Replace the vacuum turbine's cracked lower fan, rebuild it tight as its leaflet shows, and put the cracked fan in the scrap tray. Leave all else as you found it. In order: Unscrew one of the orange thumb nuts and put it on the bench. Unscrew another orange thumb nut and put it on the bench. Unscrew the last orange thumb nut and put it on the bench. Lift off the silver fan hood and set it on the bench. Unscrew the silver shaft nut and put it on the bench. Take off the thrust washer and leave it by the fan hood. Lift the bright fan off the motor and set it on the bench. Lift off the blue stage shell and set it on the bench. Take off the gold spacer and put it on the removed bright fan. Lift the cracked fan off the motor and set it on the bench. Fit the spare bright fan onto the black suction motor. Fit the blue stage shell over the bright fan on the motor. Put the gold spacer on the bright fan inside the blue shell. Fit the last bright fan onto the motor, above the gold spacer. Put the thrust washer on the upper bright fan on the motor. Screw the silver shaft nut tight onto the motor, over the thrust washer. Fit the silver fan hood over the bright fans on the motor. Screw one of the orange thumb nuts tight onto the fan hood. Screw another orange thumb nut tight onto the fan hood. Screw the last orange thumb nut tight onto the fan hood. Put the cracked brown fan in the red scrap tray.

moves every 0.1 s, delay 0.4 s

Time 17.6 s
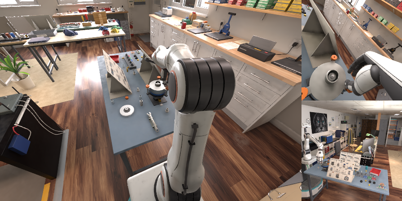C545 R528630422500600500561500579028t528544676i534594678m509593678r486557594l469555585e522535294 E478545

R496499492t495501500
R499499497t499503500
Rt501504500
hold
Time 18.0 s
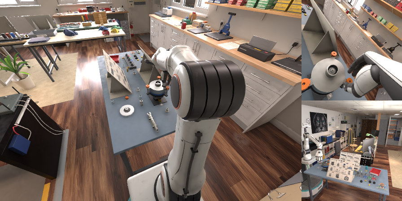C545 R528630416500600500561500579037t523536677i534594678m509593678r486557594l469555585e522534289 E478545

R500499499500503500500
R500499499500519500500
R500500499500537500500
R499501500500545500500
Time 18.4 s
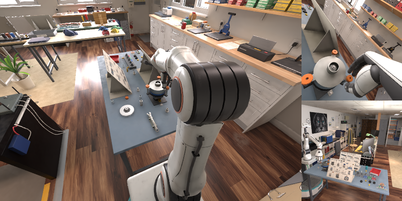C545 R527630415500600500561500579034t521538677i534594678m509593678r486557594l469555585e522534288 E478545

R499501500499546500500
R500501500499545500500
R500501500499545500500
R500502500498546500500
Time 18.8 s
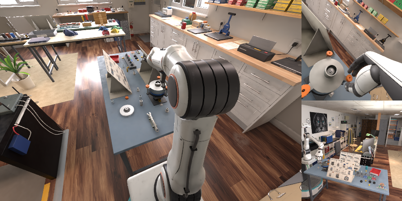C545 R527630415500600501586500551033t521539677i534594678m509593678r486557594l469555585e519537298 E478545

R500502500498545500500
R500502499499544500500
R501502499499541500500
R501502499499527501500
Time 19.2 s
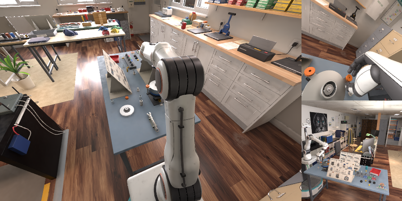C545 R527630415500600501599500484033t521539677i534594678m509593678r486557594l469555585e514546318 E478545

R500502500499510501500
hold
hold
Rt500503500i500498500m500498500
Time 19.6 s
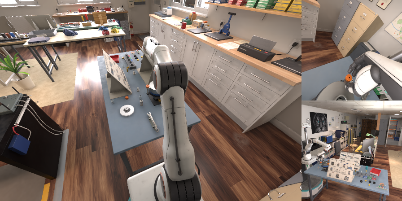C545 R527630415501600500570500429033t521539677i534594678m509593678r486557594l469555585e515558333 E478545

Rt500506500i500494500m500495500
hold
Rt500506500i500494500m500495500
Rt500506500i500494500m500495500
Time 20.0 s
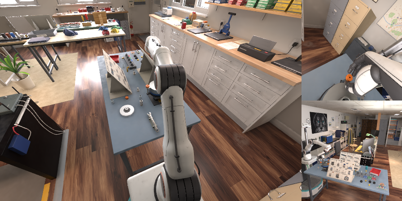C545 R527631415500600500568499426032t521540677i534593678m509593678r486557594l469555585e515559334 E478545

Rt500501500i500499500m500495500
Rt500500499m500495500
Rt500505499i499496499m500499500
Rt501513497i499492498m500497498r500500497l501500498
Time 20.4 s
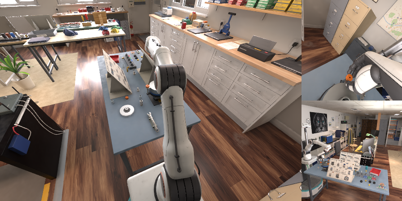C545 R527630415500600499568499426020t521546677i534588679m508586678r486557594l469555585e515559334 E478545

Rt502518495i498489497m500495497r500500496l501501496
Ri498490497r500500496
R501499498500486500500r500500496l501501496
R501498498500469500500t501515496r500500496l501501497
R501498498500461500500t502516495m500494497r500500496l501501497
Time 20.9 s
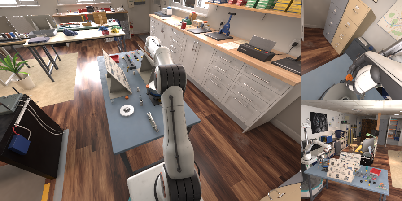C545 R527630415500600499568499426018t521547677i534587679m509584678r486557593l470556584e515559334 E478545

R501498498500457500500t502518495i498489497r500501496l500501497
R502498499501454500500t502520494i498488496m500493497r500501496l500501497
R501498499501453500500t502521494r500501496l500501497
R501498499501452500500r500501496l500501497
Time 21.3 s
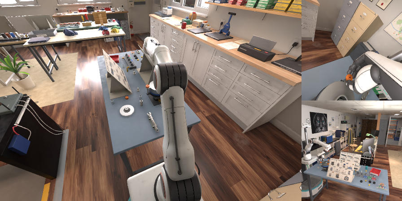C545 R527631415500600499587499450017t521547677i534587679m509584678r486557587l470557579e514551325 E478545

R501498499501452500500r499501497l500501497
R501497499502452500500
R501498500502456500500t504521494m500492497r499502499
R501498500502463500500
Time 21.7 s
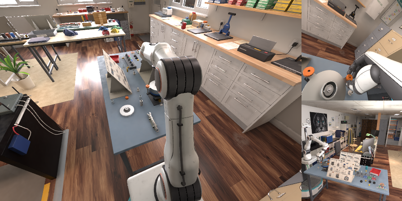C545 R528631415500600498598500517016t520548677i534586678m509584677r486558583l470558575e517539305 E478545

R501498500501466501500
R501498500501471501500t505521494r500502499
R500498500502477501500
R500498500502480501500
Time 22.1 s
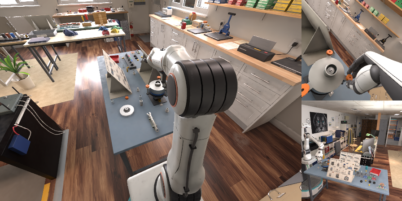C545 R528631415501600498565501576016t520547677i534586678m509584678r486559580l469559573e522534289 E478545

R500498500501481501500
R500498501501481500500
R500499501501480500500
R500499500500480501500
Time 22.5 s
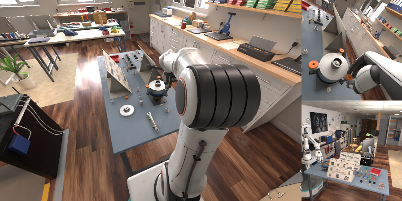C545 R528631415501600499528501596016t520547677i534586678m509584678r486561580l469559572e524533284 E478545

R500499500500481501500
R499499500500481501500
R499499500500480501500
R499499500500477501500
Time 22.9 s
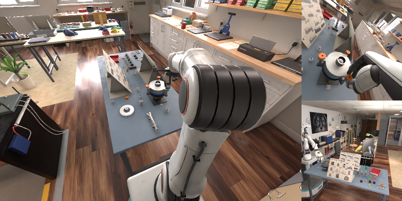C545 R528631415501600500498500600016t521547677i534586678m509583678r486561579l469559572e525533285 E478545

R499499500500474501500
R499499500499472501500
R499500500499470501500
R498500500499465501500
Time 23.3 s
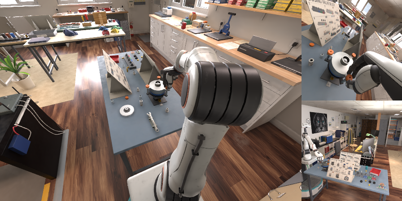C545 R528630415501600500468500595016t521547677i534586678m509583678r486561579l469559572e527534290 E478545

R498500500499462501500
R498499500498474501500
R499497499498489502500
R499496498
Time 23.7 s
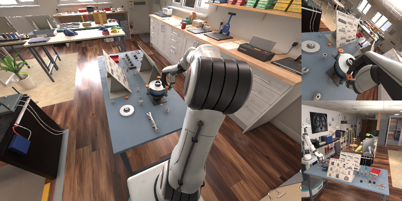C545 R528630416501600501430500571016t521547677i534586678m509583678r486561579l469559572e531538301 E478545

hold
hold
R499492498499502500500
R500485497499503500500
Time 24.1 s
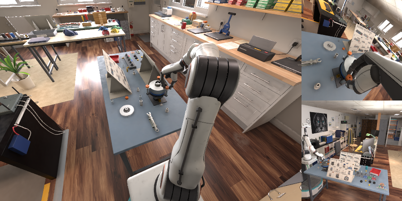C545 R528629416500600502411499546016t521547677i534586678m509583677r486561579l469559572e534541308 E478545

R504485494499507500500
R509491491500513500500t503516495i498492498m499496498
R513496487500519500500t503517495i498491498
R516499484500523500500t503519494i498490497m499494497
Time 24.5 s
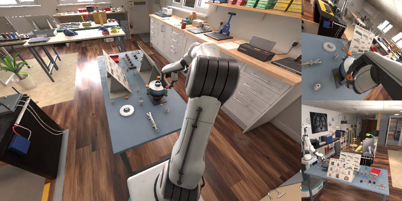C545 R527627416500600501412499547016t521547677i534586678m509583677r486561579l469559572e533540307 E478545

R517505483500525500500t503520494i498487496m500493497
R517510483500526499500m500492497
R518517483500528499500m500494498
R519521482501530499500
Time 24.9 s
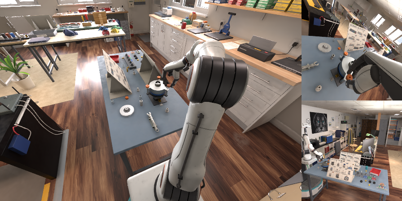C545 R532624412499600500425500566016t522548677i535587679m508584678r486561579l469559572e531536296 E478545

R520524480501531499500
R519523481501530499500
R517521483500526498500
R515519486500523498500
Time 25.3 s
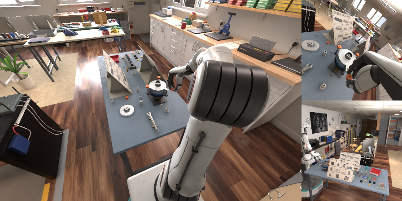C545 R540630405499600500458500591014t521549677i535587679m508581677r486561579l469559572e528533283 E478545

R514517487500521498500
R512514489500518498500
R510514490499516499500
R510513490499515499500i496486496
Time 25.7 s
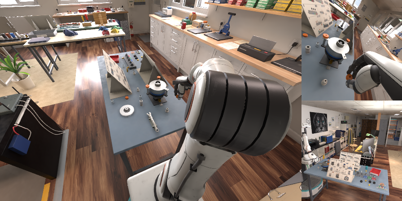C545 R548640398499600500500500600014t521549677i536587679m508582677r486561579l469559572e525532275 E478545

R511513490500515499500
R510512490500516499500
R510512491499516499500
R510513491499516498500
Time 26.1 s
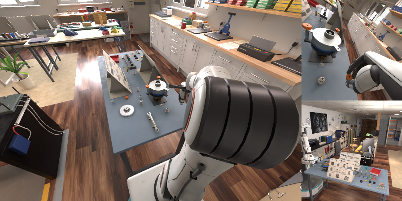C545 R553646393499600500528500596014t522549677i536587679m508582677r486561579l469559572e524532273 E478545

R511514490499516498500
R513515488499519499500
R515517488500521499500
R513515490500518499500
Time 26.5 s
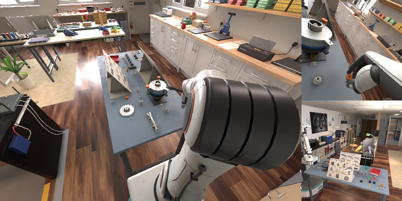C545 R558652389499600500550500586015t522549677i535588679m508582677r486561579l469559572e524532274 E478545

R509513492499513499500
R505515495499508499500
R502516498
R500514499500501499500t502516495i497486495m500497499
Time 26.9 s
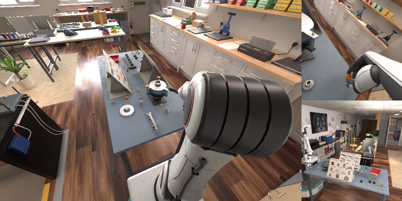C545 R564659384499600501573500568015t522549677i535588679m508582677r486561579l469559572e525533278 E478545

R500510499t501514496i497488496m500499499
R500505500
hold
Rt502516495i498487496m501497499
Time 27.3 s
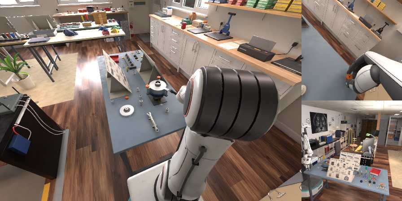C545 R566665383500600500579500561015t522549677i535588679m508582677r486561579l469559572e526533283 E478545

Rt503518495m501496499
Rt502514496i498489497m500497499
Rt501505499i498497499m500499499
Rt500499500i499501500m499500500
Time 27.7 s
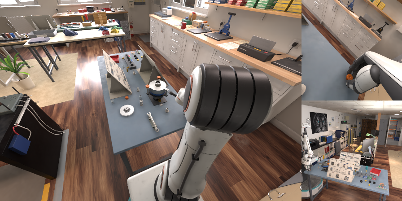C545 R566667383500600500580500560015t521548677i534587679m508583677r486561579l469559572e526533284 E478545

Rt500498500i499502500m500502500
Rt500498500i500502500m500502500
Rt500498500i500502500m500503500
Rt500494499i500505499m500507500r500499502l500499502
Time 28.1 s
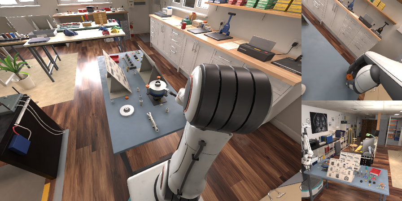C545 R566667383500600500580499560016t521548677i535588679m508583677r486561579l469559572e526533284 E478545

Rt501490500i499508499m500513501r500500505
Rt501492500i499506499m501510501r500498505l501497507
Ri499502500m501505501r500497509l501499504
Rl501498507
